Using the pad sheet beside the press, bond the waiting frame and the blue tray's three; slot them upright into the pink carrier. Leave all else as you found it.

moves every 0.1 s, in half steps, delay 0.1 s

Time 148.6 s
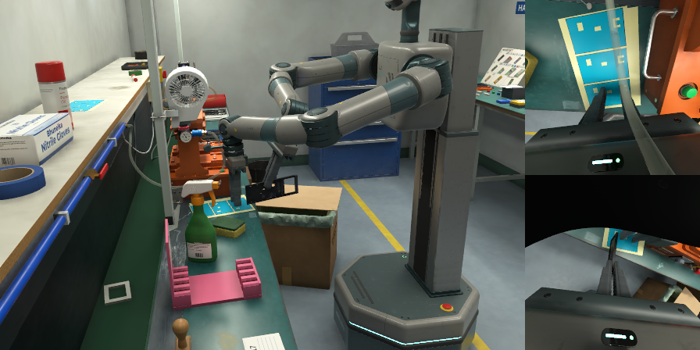C519 R495639618464593506465481592005e514561698 L468657623500600500468500595031e535579572

hold
hold
hold
hold
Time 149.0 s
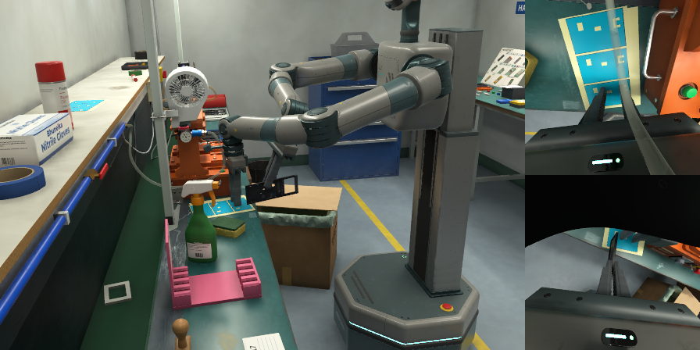C519 R495639618464593506465481592005e514561698 L468657623500600500468500595031e535579572

hold
hold
hold
hold
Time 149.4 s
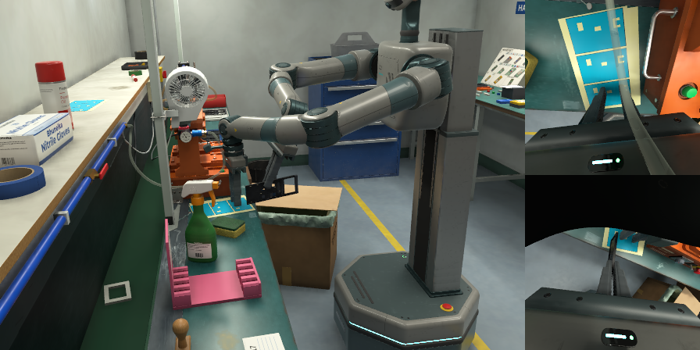C519 R495639618464593506465481592005e514561698 L468657623500600500468500595031e535579572

hold
hold
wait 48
R510502495498500496500
R517506491496500494500
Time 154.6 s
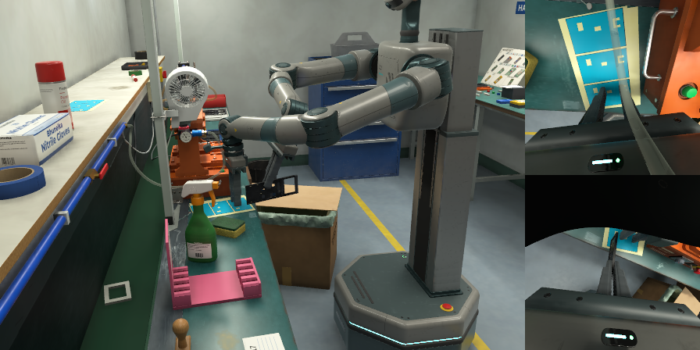C519 R495639618464593506465481592005e514561698 L468657623500600500468500595031e535579572

R521508487496500494500
R521510487496500496500
R517512491
R512512495
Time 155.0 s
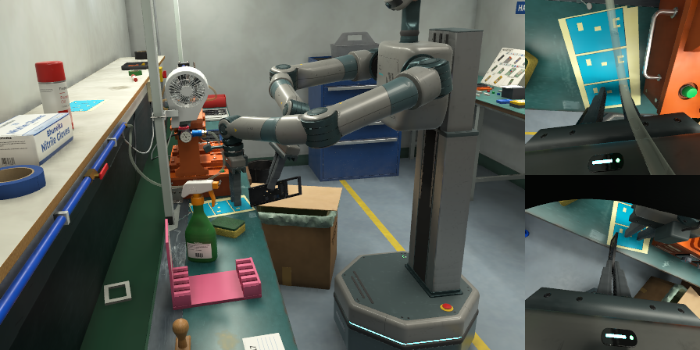C519 R498641616466594504465484592005e514562697 L468657623500600500468500595031e535579572

R506510500
R502508504
R499504508
R497502510502500500500
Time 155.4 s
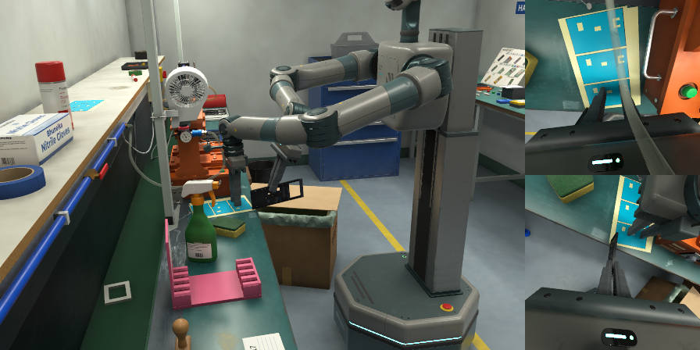C519 R499642615466594503465484592005e514564697 L468657623500600500468500595031e535579572

R495500512
R495500514
R497500514504500500500
R497500514
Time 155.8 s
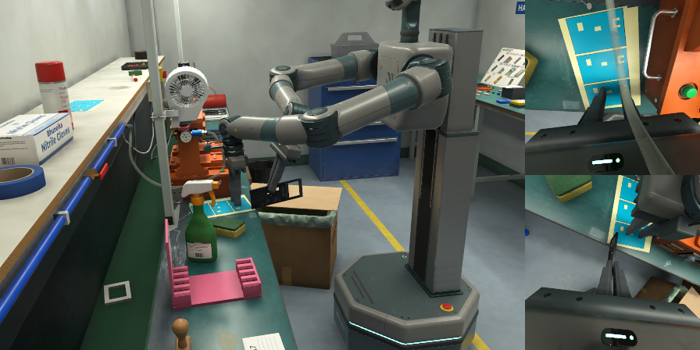C519 R498642617466594503464484592005e514564698 L468657623500600500468500595031e535579572

R497496512504502502500
R497492510
hold
hold
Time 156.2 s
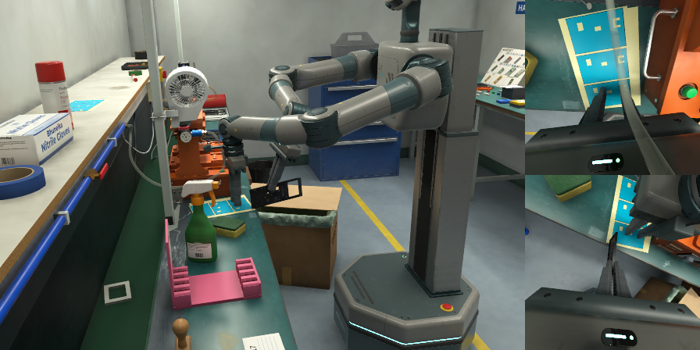C519 R498642617466594503463484592005e513564699 L468657623500600500468500595031e535579572

hold
hold
hold
hold
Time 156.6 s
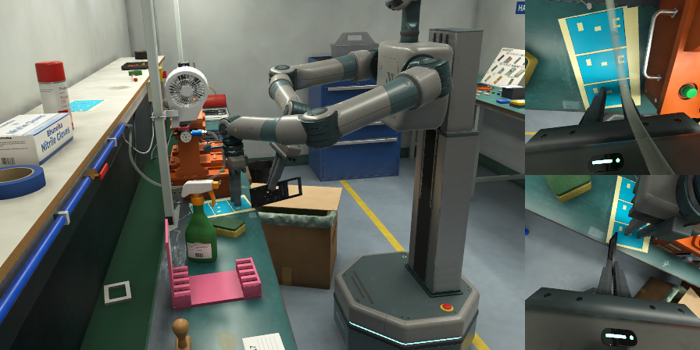C519 R498642617466594503464484592005e513563699 L468657623500600500468500595031e535579572

hold
hold
hold
hold
